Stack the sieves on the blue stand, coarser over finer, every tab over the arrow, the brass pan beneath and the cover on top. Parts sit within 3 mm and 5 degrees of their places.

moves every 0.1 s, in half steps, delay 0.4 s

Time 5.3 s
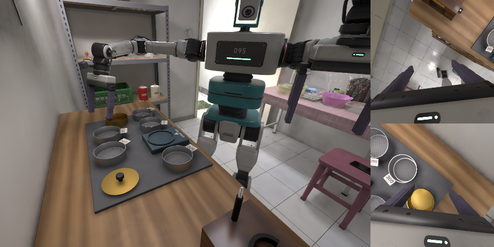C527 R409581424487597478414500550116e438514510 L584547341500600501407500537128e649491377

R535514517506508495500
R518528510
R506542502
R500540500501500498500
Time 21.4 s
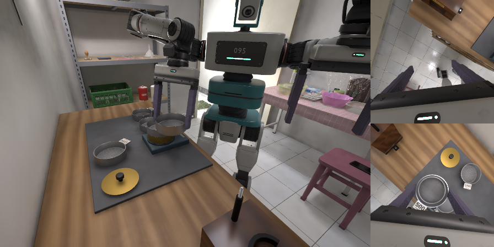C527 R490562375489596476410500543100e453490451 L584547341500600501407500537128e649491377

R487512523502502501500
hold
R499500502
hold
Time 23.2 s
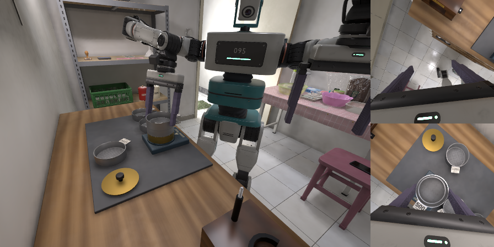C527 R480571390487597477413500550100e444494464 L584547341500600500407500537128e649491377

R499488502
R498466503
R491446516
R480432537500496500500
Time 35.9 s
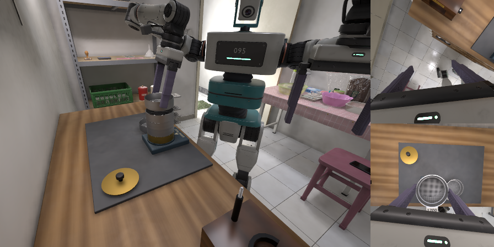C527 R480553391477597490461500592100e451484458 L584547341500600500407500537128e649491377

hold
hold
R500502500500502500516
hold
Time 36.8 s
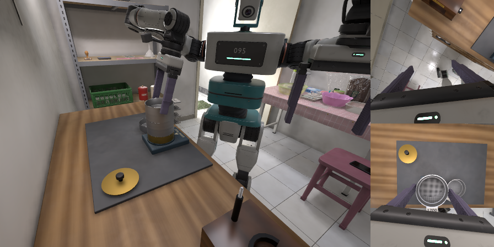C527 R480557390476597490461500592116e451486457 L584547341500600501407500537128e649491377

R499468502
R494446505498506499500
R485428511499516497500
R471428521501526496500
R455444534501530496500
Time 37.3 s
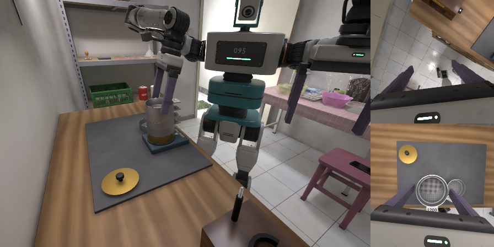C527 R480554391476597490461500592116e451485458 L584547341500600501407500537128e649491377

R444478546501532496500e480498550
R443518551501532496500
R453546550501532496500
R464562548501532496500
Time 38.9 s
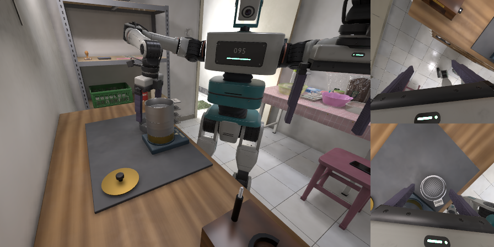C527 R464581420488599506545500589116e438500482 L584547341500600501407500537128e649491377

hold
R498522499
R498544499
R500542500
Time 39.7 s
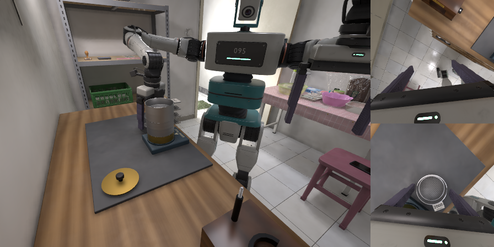C527 R465590421488599506547500588116e438503480 L584547341500600501407500537128e649491377

hold
R500500500498500499460
R500500500498500499460
R500500500500500500460
hold
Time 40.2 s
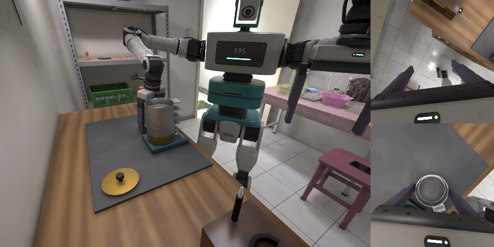C527 R465592421488599506547500588116e438504480 L584547341500600501407500537128e649491377

R500500500500500500460
R500500500500500500490
R500496500500500500490
R500478500500500500490
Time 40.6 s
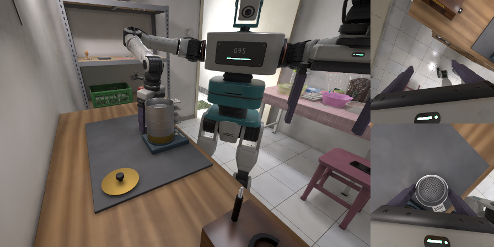C527 R465592421488599506547500588100e438504480 L584547341500600501407500537128e649491377

R500454500500498500500
R500428500500492500500e505474511
R500408500500486500500e507464515
R500400500502482501500e505468513
R500400500502480501500e506474509
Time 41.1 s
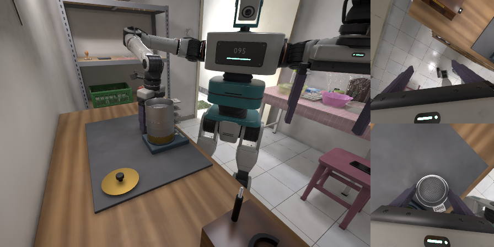C527 R465588421488599506547500589100e438503482 L584547341500600501407500537128e649491377

R499402497500480500500e507472507
R502402494500478500500e510468500
R511410476503478499500e515460479
R523424455502480501500
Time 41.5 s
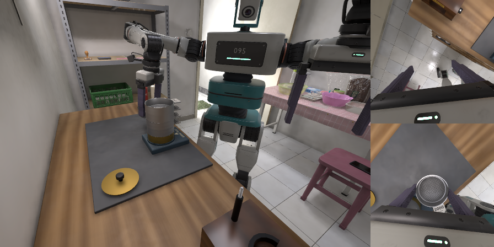C527 R465568421488599504536501593100e439496485 L584547341500600501407500537128e649491377

R535448434500480500500
R543472420500480500500
R544496414500480500500
R544510414497480501500
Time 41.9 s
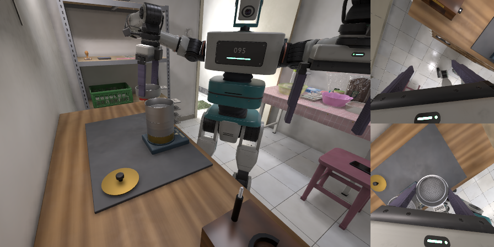C527 R466550419488599503522500598100e441490484 L584547341500600500407500537128e649491377

R535516432497484501500e530492443
R524516451
R511510476498496499500
R503504492498498499500
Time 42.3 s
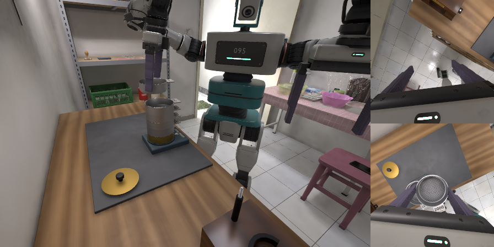C527 R476543400487599502505499600100e450483463 L584547341500600500407500537128e649491377

hold
hold
R500510500
R498522499
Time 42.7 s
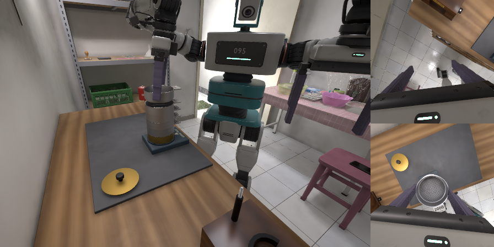C527 R481546391487599500499500600100e453482457 L584547341500600501407500537128e649491377

R498524499
R500518500
R499510502
hold
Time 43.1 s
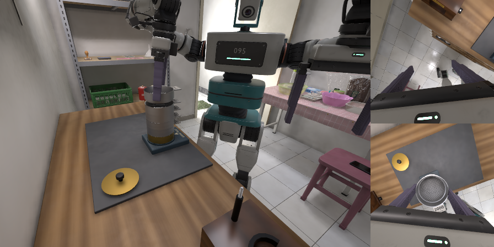C527 R481547391487599500499500600100e453483457 L584547341500600501407500537128e649491377

hold
hold
R500502500500500500516
hold
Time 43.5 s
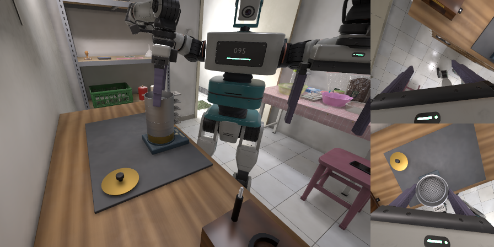C527 R480550391487599500499500600100e452484457 L584547341500600501407500537128e649491377

hold
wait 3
R500486500
R499464497
R495440489499496502500
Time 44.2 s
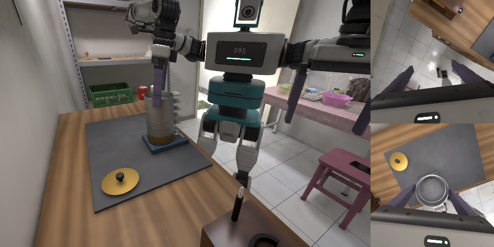C527 R480551391487599500499500600116e452484457 L584547341500600501407500537128e649491377

R488418475499488504500
R480426452497482508500e533470477
R468462427496478509500e534484461
R460504414498476511460
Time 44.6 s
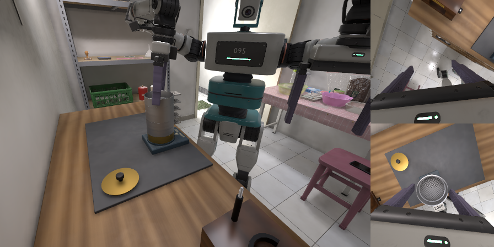C527 R480545390487599499498500600116e453482457 L584547341500600501407500537128e649491377

R459540411498476511460
R463562416495476511460
R466572423495476511460
R467578429495476511469
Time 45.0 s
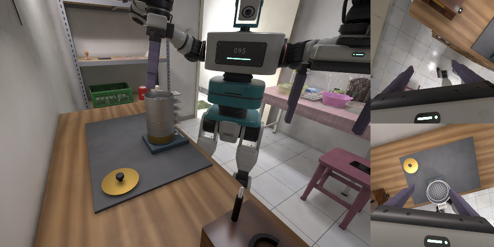C527 R475533378482598495484502599116e460479449 L584547341500600500407500537128e649491377

R469582432495476511500
R471586436496476509500
R473590440494476508500
R477594445493476510500
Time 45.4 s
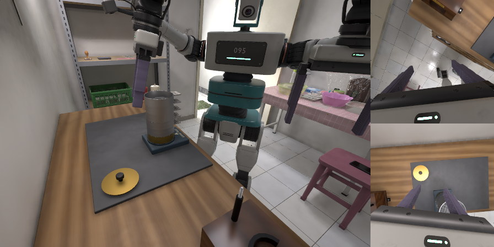C527 R468544362477597491468502595076e463485441 L584547341500600500407500537128e649491377

R480598452495476511500
R484590463496480509500
R491572477497486505500
R497546491
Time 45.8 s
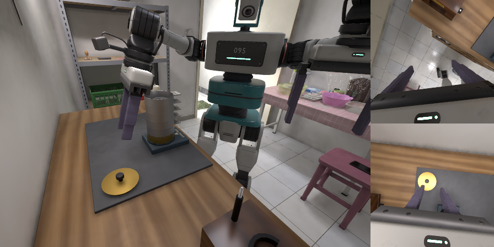C527 R461565347473595483450501587052e467499432 L584547341500600500407500537128e649491377

R498520496499498502500
R498504499
hold
hold
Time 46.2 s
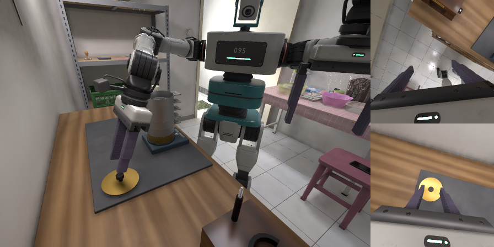C527 R458582340470593478439500579052e469508429 L584547341500600500407500537128e649491377

hold
R500518500
R500536500
R500536500
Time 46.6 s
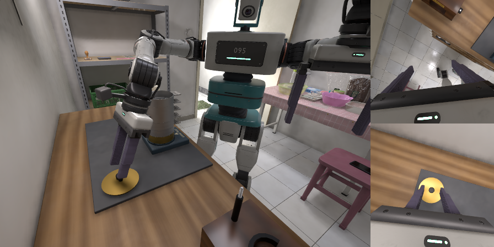C527 R458584340470593477439500579052e469508429 L584547341500600501407500537128e649491377

R500522500
R502510501
hold
R501500498
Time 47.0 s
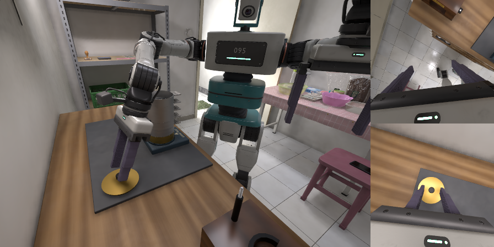C527 R458589340470593477439500579052e469511428 L584547341500600501407500537128e649491377

hold
R500500500500500500460
R500500500500500500460
R500500500500500500460
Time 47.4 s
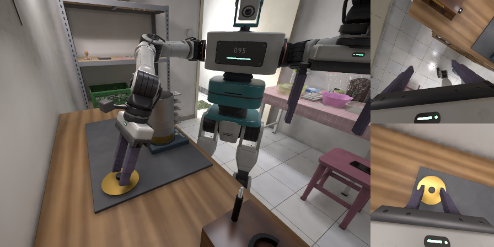C527 R458591340470593477439500579052e469511428 L584547341500600501407500537128e649491377

hold
R500500500500500500464
hold
R500496500
R503478507e493478510
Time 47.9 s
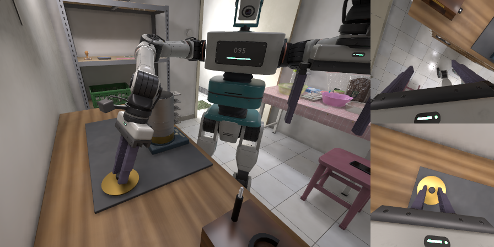C527 R458591340470593477439500579021e469512428 L584547341500600501407500537128e649491377

R505456513e487464515
R509430523e481452524
R514410529
R515404532
R516404533
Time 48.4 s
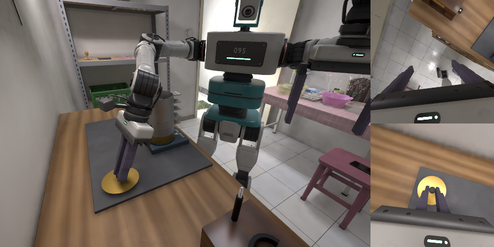C527 R458587341470592477439500579021e467507430 L584547341500600501407500537128e649491377

R517406536
R518408541
R520412545
R522414549
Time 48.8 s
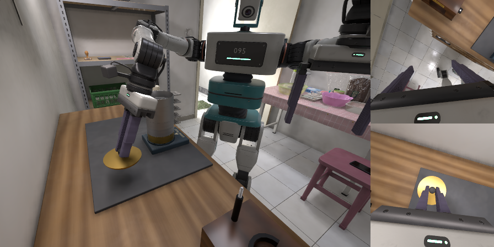C527 R461568347470592477439500579021e463495436 L584547341500600501407500537128e649491377

R525420559
R530430566e486458549
R534448577e484464552
R539466585501500498500e481474555
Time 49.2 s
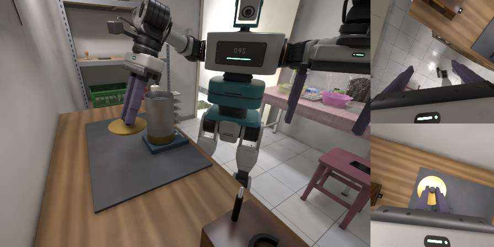C527 R465548356470592476439500579021e460485444 L584547341500600501407500537128e649491377

R541490589
R539510588
R532522570
R522524549
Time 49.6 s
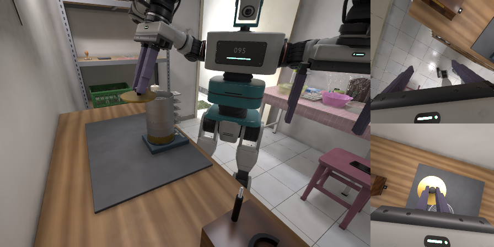C527 R472534372470592476439500579021e457478456 L584547341500600501407500537128e649491377

R512516525
hold
hold
hold
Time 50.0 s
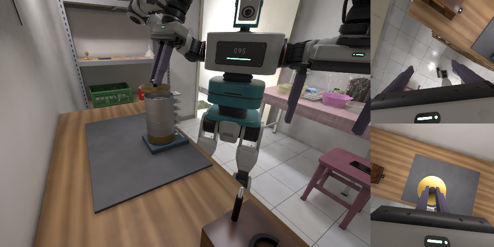C527 R479536389470592476439501579021e452478464 L584547341500600501407500537128e649491377

R499512497
R499522497
R501524498
R500518500
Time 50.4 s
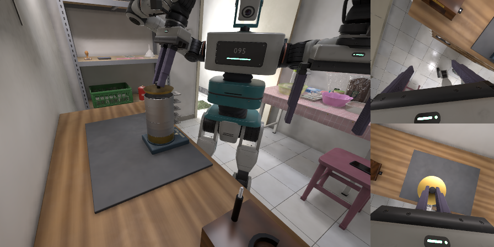C527 R480537391470593477439500579021e452478464 L584547341500600501407500537128e649491377

R500510500
hold
hold
R500500500500500500531
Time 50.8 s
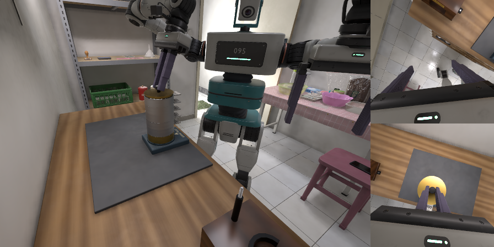C527 R480542390470593477439500579021e451480463 L584547341500600501407500537128e649491377

hold
hold
hold
hold
hold
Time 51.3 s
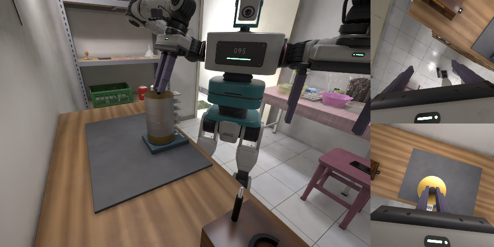C527 R480542390470593477439500579021e451480463 L584547341500600501407500537128e649491377

hold
hold
R502492501
R504474505e504484508
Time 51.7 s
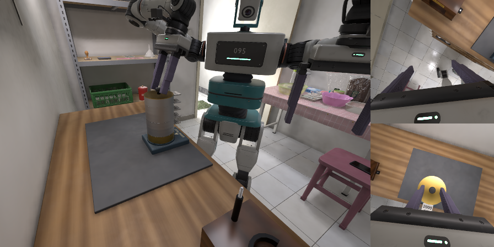C527 R480542390470593477439500579052e451480463 L584547341500600501407500537128e649491377

R509454516500500500540e507476515
R517438529500500500540e508474520
R525434541500500500540e510472524
R531438550500500500540
R535450558500500500540
R540464566500500500536
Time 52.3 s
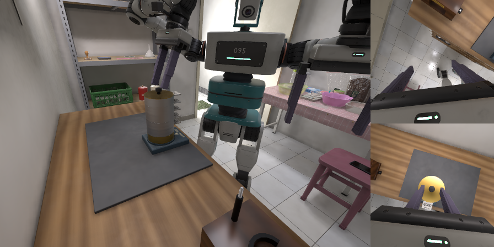C527 R481537392470593477439500579052e452477465 L584547341500600501407500537128e649491377

R537480562
R529494549
R517502531e504490512
hold
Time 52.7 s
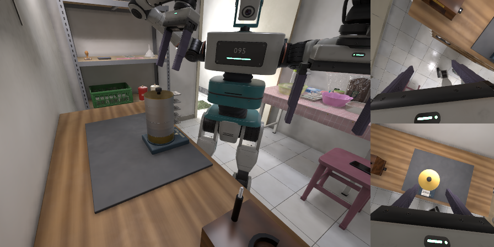C527 R489523405470592476438501579097e454470472 L584547341500600501407500537128e649491377

hold
hold
hold
hold
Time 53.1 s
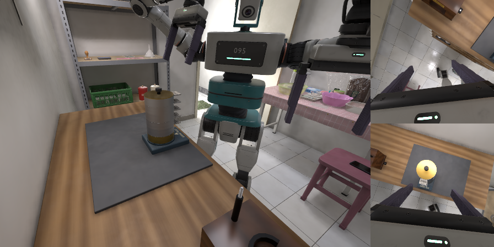C527 R494521414470592476439501579128e455468475 L584547341500600501407500537128e649491377

hold
hold
hold
hold
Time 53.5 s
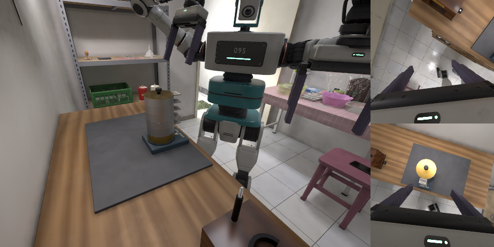C527 R494521414470592476439501579128e455468475 L584547341500600501407500537128e649491377

hold
hold
hold
hold
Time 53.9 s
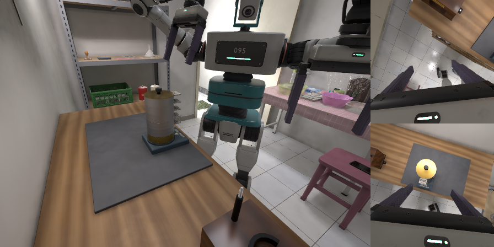C527 R494521414470592476439501579128e455468475 L584547341500600501407500537128e649491377

hold
